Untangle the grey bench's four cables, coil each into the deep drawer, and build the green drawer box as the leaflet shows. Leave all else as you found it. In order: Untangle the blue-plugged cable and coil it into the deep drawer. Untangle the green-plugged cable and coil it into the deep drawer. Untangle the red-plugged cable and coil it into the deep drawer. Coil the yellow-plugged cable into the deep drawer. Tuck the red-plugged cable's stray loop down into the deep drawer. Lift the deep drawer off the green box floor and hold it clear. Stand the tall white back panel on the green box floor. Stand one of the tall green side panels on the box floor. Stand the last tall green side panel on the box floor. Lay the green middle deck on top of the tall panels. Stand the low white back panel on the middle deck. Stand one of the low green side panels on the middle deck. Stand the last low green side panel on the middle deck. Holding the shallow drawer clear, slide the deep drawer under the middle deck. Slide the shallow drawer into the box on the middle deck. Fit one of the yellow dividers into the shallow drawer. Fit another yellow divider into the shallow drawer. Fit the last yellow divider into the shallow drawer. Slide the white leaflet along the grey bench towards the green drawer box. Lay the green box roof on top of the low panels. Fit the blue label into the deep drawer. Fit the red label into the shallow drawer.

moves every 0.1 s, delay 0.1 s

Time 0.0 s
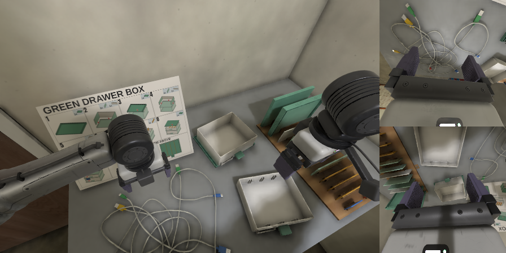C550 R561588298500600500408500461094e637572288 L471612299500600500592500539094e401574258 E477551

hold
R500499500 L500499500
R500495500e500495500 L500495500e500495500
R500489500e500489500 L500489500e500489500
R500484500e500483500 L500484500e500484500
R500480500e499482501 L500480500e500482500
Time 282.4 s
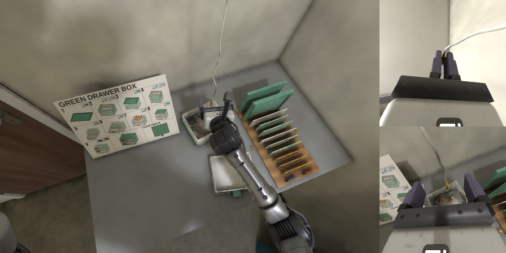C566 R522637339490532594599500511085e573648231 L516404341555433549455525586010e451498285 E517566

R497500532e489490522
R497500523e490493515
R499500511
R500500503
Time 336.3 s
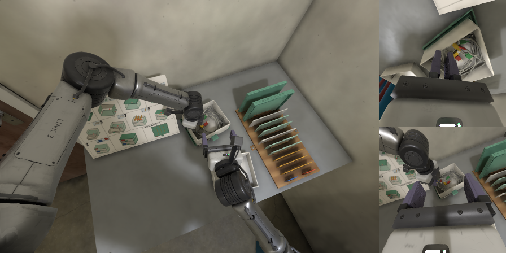C566 R524636303489532594599500511085e576656203 L503680330500600500532500595012e440584316 E517566

hold
L500500500500500500497
hold
hold
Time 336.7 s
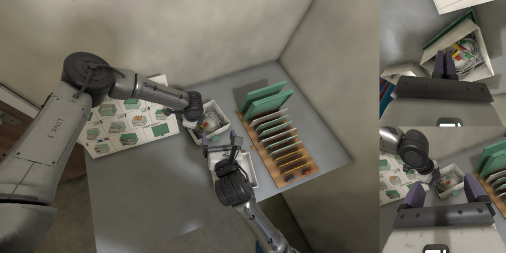C566 R524636303489532594599500511085e576656203 L503680330500600500532500595003e440584316 E517566

hold
hold
hold
L500500500500505500500
L500500501500509500500
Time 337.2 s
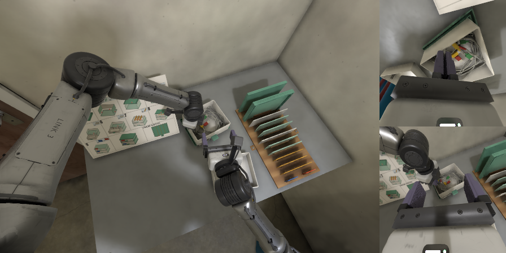C566 R524636303489532594599500511085e576656203 L503680330500600500532500595003e440584316 E517566

L501500501500512500500
L501500501500515500500
L501500501500517500500
L501500501500517500500e502498500
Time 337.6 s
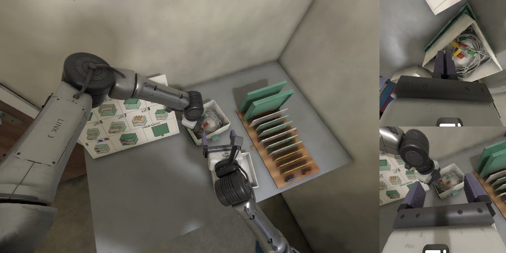C566 R524636303489532594599500511085e576656203 L503680331500600500549500587003e440584316 E517566

L501500501500518500500
L502500502500518500500
L502500501500517500500
L501500501500517500500
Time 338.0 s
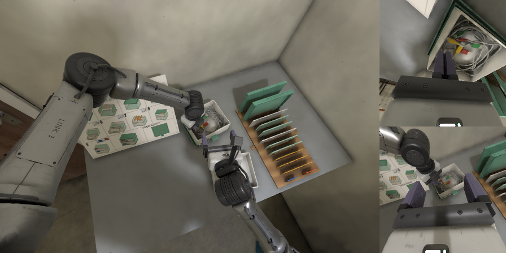C566 R524636303489532594599500511085e576656203 L504680331500600500570500571003e441584316 E517566

L501500502500518500500e502498500
L501500502500518500500
L501500502500517500500
L501501501500517500500
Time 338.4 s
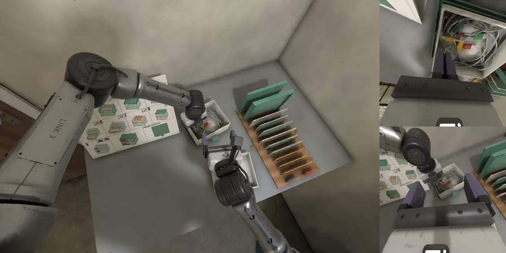C566 R524636303489532594599500511085e576656203 L504680332500600500587500549003e442584316 E517566

L501501501500518500500
L501501502500518500500
L500501503500517500500e502499500
L500501502500517500500
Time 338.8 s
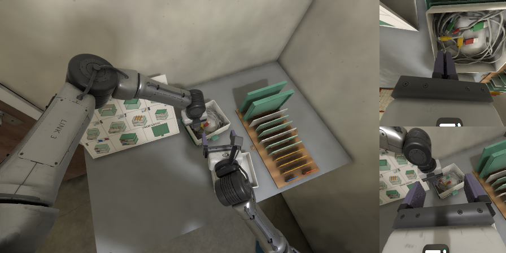C566 R524636302489532594599500511085e576656203 L505680333500600500597500524003e442585315 E517566

L501501502500518500500
L501502502500518500500
L501502503500517500500
L501502502500517500500
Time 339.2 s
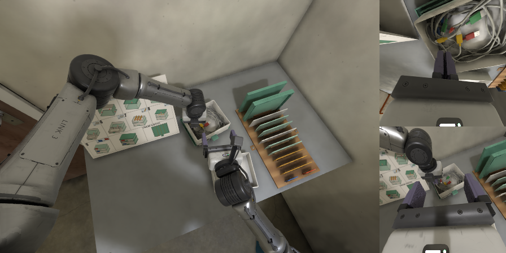C566 R524636302489532594599500511085e576656203 L505681334500600500600500498003e442585315 E517566

L500502502500518500500e502500500
L500502502500518500500
L501501503500517499500
L501501502500517499500
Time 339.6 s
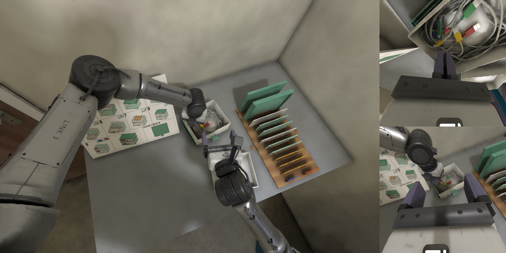C566 R524636303489532594599500511085e576656203 L505681335500600500596500471003e443585315 E517566

L500502502500518500500
L500503503500518500500
L501504504500517500500e504502499
L501505504500517500500e505502499
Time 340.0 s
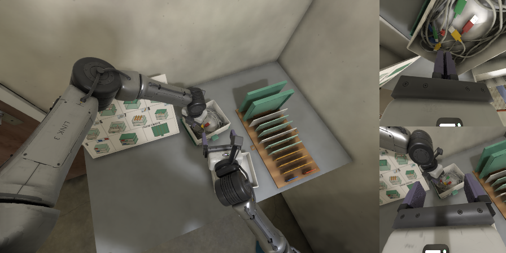C566 R524635303489532594599500511085e576656203 L505682336500600500584499446003e443587315 E517566

L501505505501518500500
R500500500 L500506505500518500500
L500506505500518500500
L500507505500517500500
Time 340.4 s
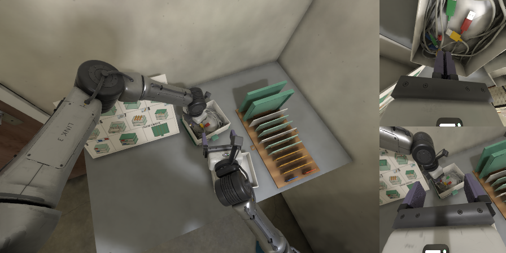C566 R524636303489532594599500511085e576656203 L505684338500600500567500426003e445589314 E517566

L501507505500517500500
L501508505500517500500
L501512505500517500500
L501514505501516500500
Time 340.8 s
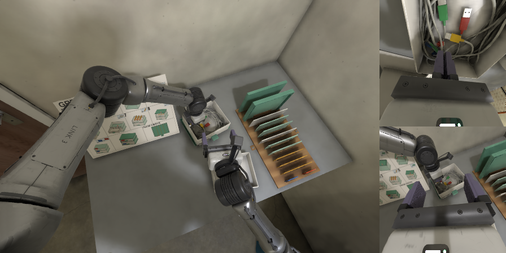C566 R524636303489532594599500511085e576656203 L506688340500600499545499411003e446593313 E517566

L502513504501512500500e509508496
L502510503500508500500
L501506502500504500500
hold
